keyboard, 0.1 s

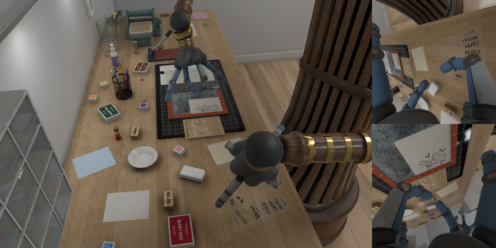R 18 683 1018, 22 86 -47, 47 -51 -72, 19, tips 0 -19 164, 136 0 165, 0 19 164, -136 0 165. L 161 685 612, 7 82 57, 73 35 -58, 47, tips 0 33 163, 146 0 157, 0 -33 163, -146 0 157. Base. Camera 809, -3 64 77, 100 5 0

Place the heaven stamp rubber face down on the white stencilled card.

R> d3 f11 w13 i4 e1 j2 x15 L> d9 f11 s11 k5 e5 j2
